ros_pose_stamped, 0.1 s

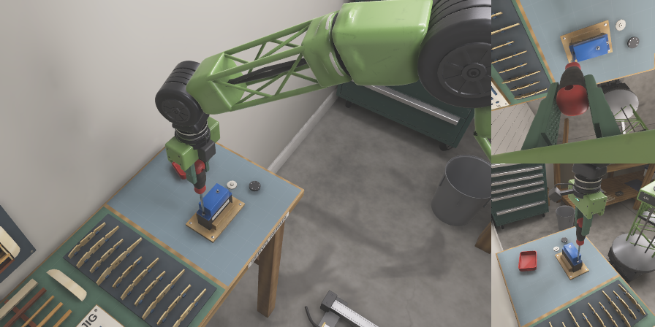R 923 31 1086, 0 0 -100, -27 -96 -1, 31. Base. Camera 599 541 1886, 24 -57 -79, -93 -37 -1
pose: {position: {x: 0.9231, y: 0.0314, z: 1.0864}, orientation: {x: -0.991, y: 0.136, z: -0.002, w: 0.002}}
gripper: {position: 0.0306}
base: {forward: 0.0000, left: 0.0000, turn_left: 0.000}

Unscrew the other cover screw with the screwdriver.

pose: {position: {x: 0.9231, y: 0.0315, z: 1.0834}, orientation: {x: -0.999, y: -0.047, z: -0.003, w: -0.001}}
gripper: {position: 0.0000}
base: {forward: -0.0002, left: 0.0001, turn_left: 0.000}
